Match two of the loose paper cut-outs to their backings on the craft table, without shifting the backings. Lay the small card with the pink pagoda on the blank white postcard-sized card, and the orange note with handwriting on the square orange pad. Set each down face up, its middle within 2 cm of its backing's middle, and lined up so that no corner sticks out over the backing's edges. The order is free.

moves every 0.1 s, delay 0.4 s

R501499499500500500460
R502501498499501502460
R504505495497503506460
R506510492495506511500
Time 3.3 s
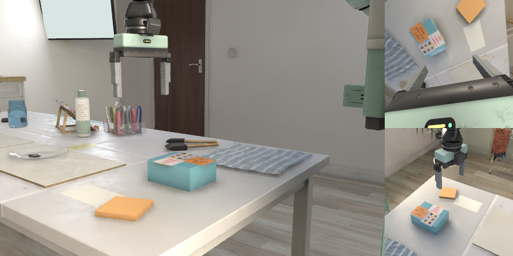C510 R473516459500600500422500437110e549417457

R508513488493508515500
R509516487492510516460
R510516487491511517460
R510516486491512516464
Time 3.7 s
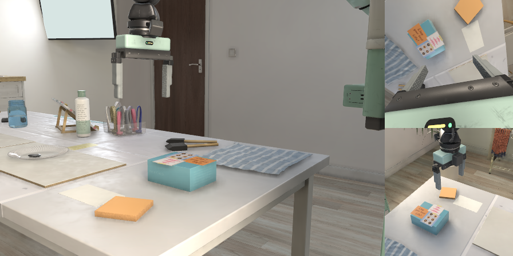C510 R474518457493600496420492440088e551415458

R510515487492513516500
R509516488492515515500
R510516489493516514500
R509515490493516513500
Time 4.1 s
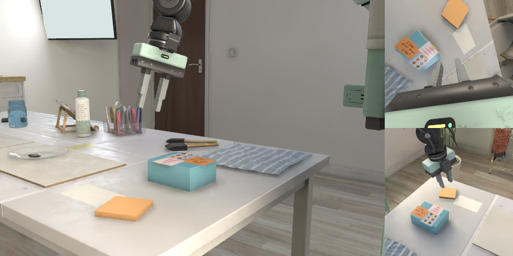C510 R478524453471595488417469454012e557410461

R509515490494517512500
R509515492495518512500
R509514492495519511500
R509514493496519510500
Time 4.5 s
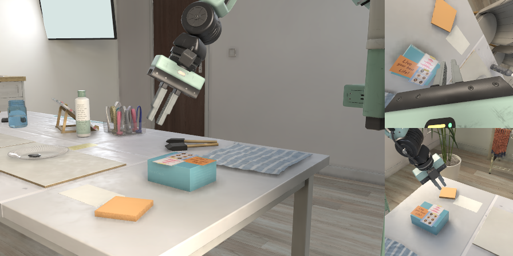C510 R482530448452587486417450475012e558410468

R508513494498520509500
R509513494500520509500
R508512495500521509500
R508512497501521508500
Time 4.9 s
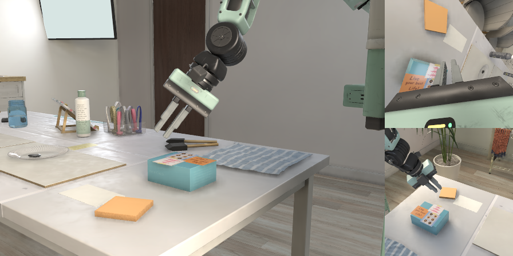C510 R485536446438578494422438499012e553414472

R507511497503521507500
R508511497504521506500
R508510498505520506500
R507509499506519505500
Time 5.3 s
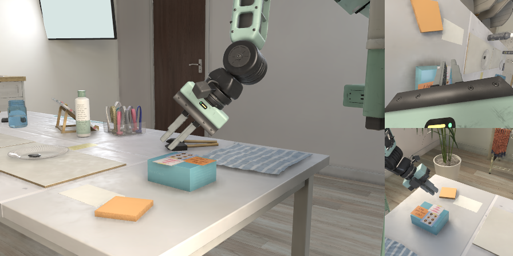C510 R488541444430571512432429520012e546421466

R506508500506517504500
R505506500505514503500
R504504500504511503500
R503501500503507502500
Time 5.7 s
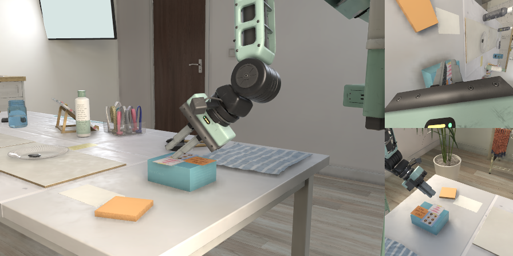C510 R491545444431564534445423532012e539429454

hold
R501500500
hold
hold
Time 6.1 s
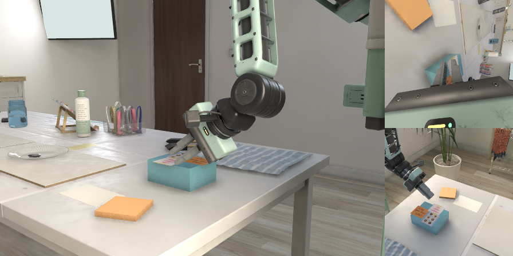C510 R492547444435559548453419536012e537434448

hold
hold
hold
R498503502503500506500
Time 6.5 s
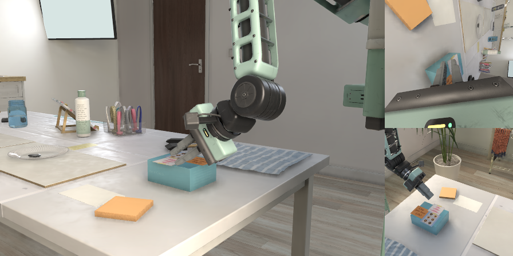C510 R493547444435559549453419535012e536434447

R496508503506500511500
R495512504508501516500
R495510505508501516500
R495508506506500514500
R494505507504500509500
R494502507502500505500
R495500506501500502497
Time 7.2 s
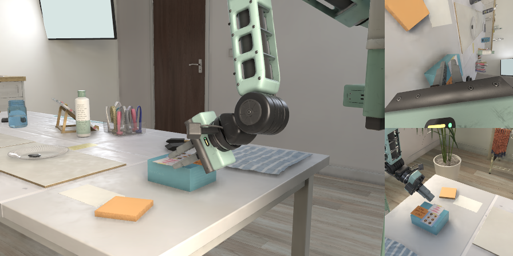C510 R491550445428545553466411530012e532445441

R497500504
R498500503500500500494
R499499501
R500497500500500500495
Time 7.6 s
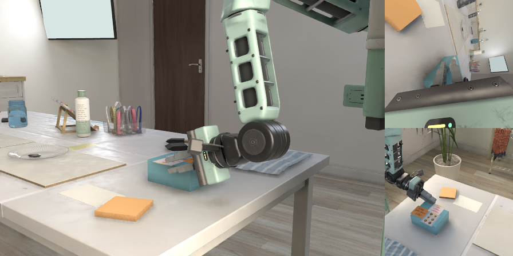C510 R488552448424534555476406525012e530451439

R501496499
R501498499
hold
hold
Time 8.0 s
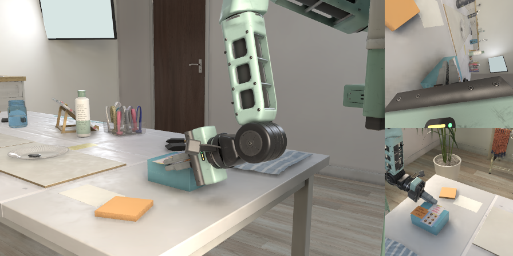C510 R487552449424533555477406525000e530450440

hold
R501497500499500493500
R500495501498500487500
R499491502494500483500
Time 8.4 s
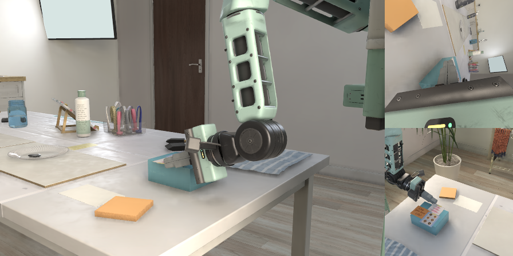C510 R488551448424534555477406525000e530450440

R498491502491500484500
R496490504489500486500
R495490503490500488500
R496490503493500491500
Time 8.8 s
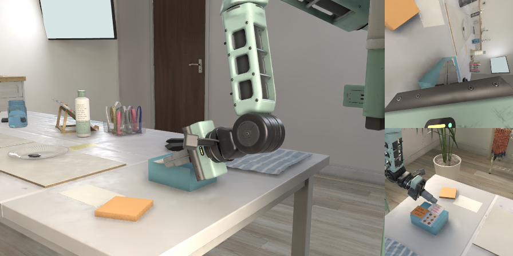C510 R488550449428542555467409527000e532443444

R498488501
R500486500
R502483498500500501500
R502481498501500502500
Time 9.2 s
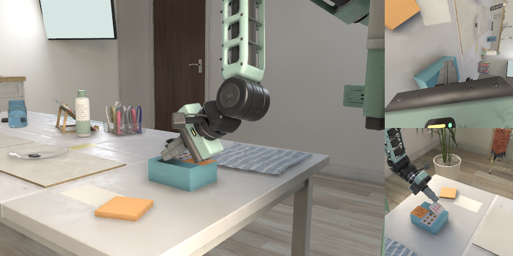C510 R486547450437561548451421537000e537432454

R503484498502500502500
R502489499
hold
hold
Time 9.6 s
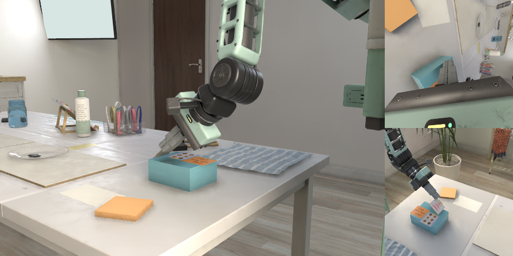C510 R486541450438563547450423539000e541427454

hold
R491499495
R480499490
R466500484500499500500e493510491
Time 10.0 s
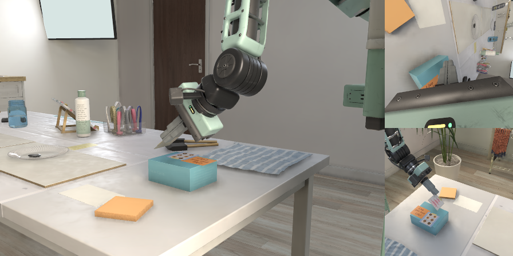C510 R486538450438562548451421537000e542425454

R457502481499499499500
R452503478
R451507477
R452511477499499500500
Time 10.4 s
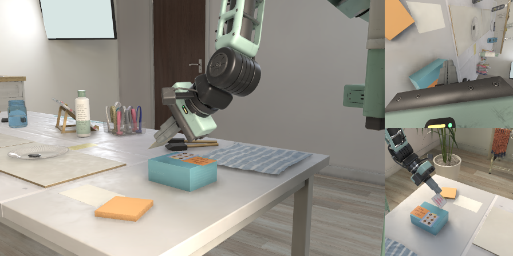C510 R480538447438562548451421537000e541427452

R454516479499499499500
R459520481
R466524484
R476526488499499500500
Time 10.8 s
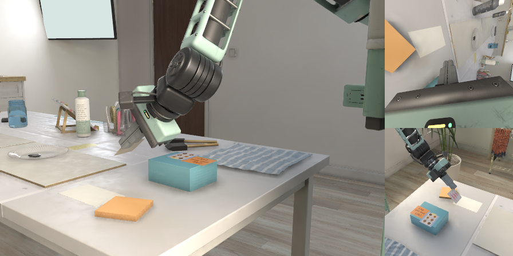C510 R464540439438563547450422538000e537434449

R485526493
R493523497
R498519497
R503515497
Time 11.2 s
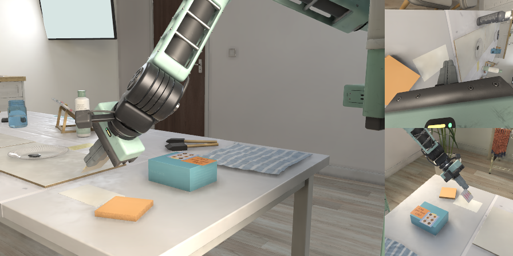C510 R448550432439564546448423538000e529451444

R506514495500500500510
R508514495500500500509
R506513496
R503508499
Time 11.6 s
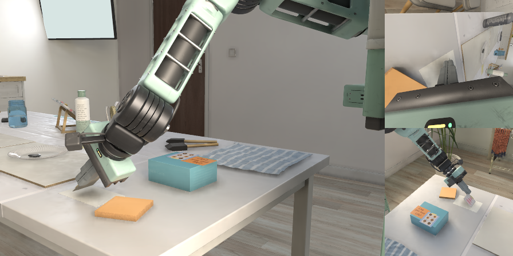C510 R446557431438564545448423538000e527458443

hold
hold
hold
R501499499
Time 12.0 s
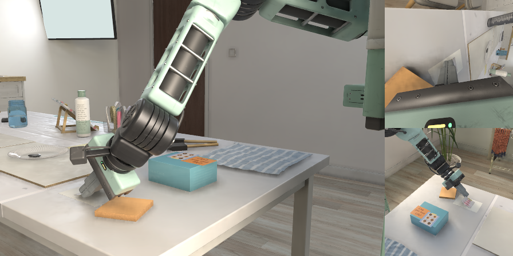C510 R448562429438564545448423538010e526461441

hold
hold
hold
hold
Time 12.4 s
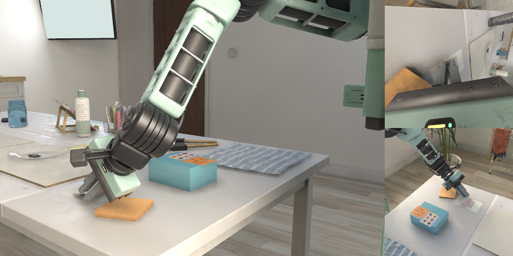C510 R448563429438564545448423538008e526461441

R501498500
hold
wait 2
R501501500496500494500
R502501500491500488500
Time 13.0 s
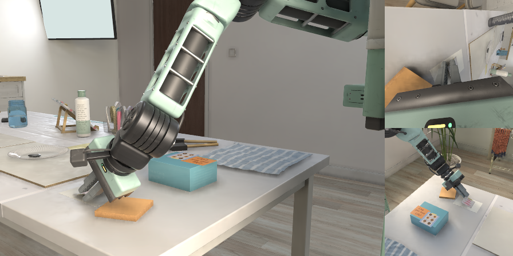C510 R448562429438564545448424538008e526461441

R501501500488500484500
R501501498487500483500
R501501498487500483500
R501501499487500483500
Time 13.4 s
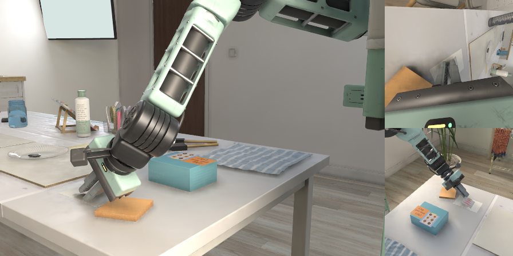C510 R448563429441568544445427540008e526460444

R502502499487499483500
R501502499487499483500
R501502499487500484500
R501502499487500483500
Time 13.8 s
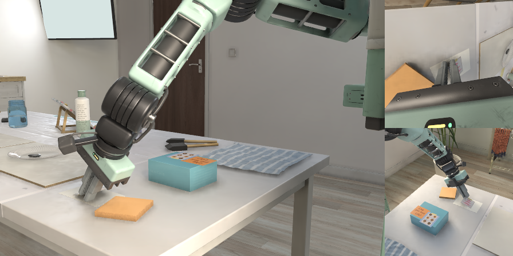C510 R449563429459586531431448551008e524461455

R503504499487500483500
R504504498488500484500
R504504497492500490500
hold
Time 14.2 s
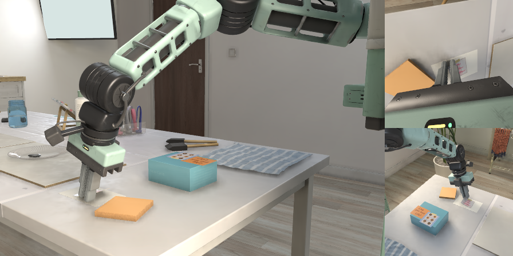C510 R449564428479597516422474557008e523469463

hold
R501500500500500500500
hold
hold
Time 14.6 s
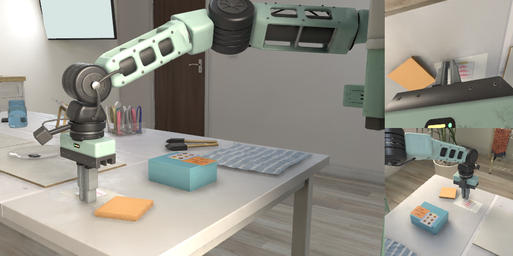C510 R450566428497600502419496559008e522477464

R501494500501500501500
R502487501502500502504
R507478503505500506500
R514473506508500510500
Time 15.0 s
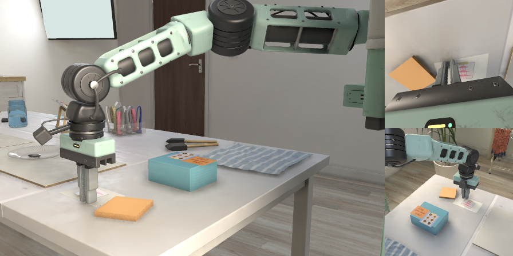C510 R450566428497600502419496559008e522477464

R527470510511501514500
R538472514512501516500e521428505
R549476517513501516500
R555481518512501515500
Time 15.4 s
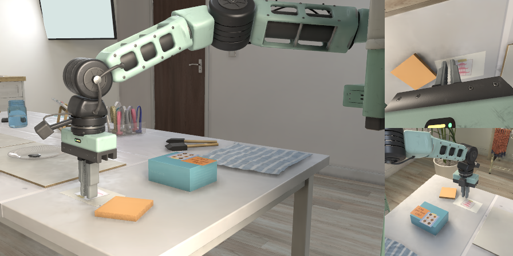C510 R451561429492600506420490559012e523467467

R558486518512501514500
R558489518511501513500
R558493517511501513500
R559495518511501513500
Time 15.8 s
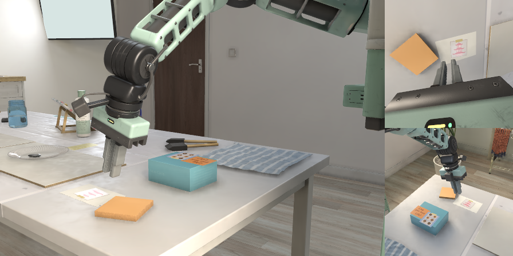C510 R465551435472594521425465556012e533441467

R559497517512501514500
R558498517512501514500e500500482
R552500516511502514500
R544501514510502513500
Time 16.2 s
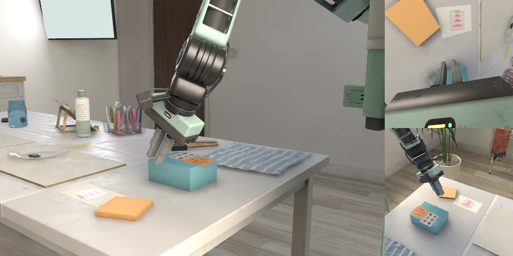C510 R487547442456583534434444550012e541427460

R532501509508501510500
R522501506507500507500
R511500503504500504500
hold
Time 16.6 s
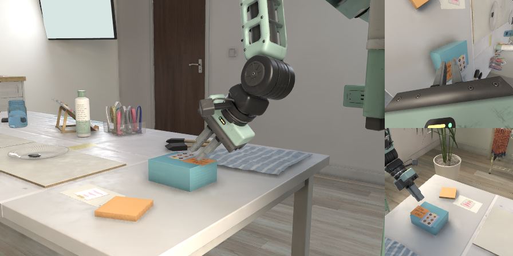C510 R506546448443570544445428543012e541427455

hold
R500500500
hold
hold
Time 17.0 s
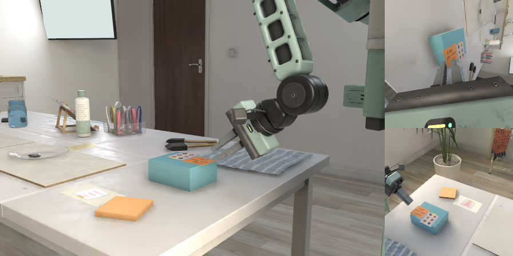C510 R515547451436559550454419536012e537433449

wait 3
R499505501504501505500
R498510501508501510500
R496514502511500513500
R495511503511500514500
R494508505509500511500
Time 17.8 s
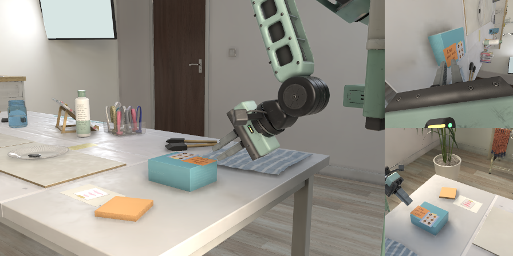C510 R515547452436558550454419536012e537434448

R493505506506500508500
R493502506
R494500505
R496499504501500500500
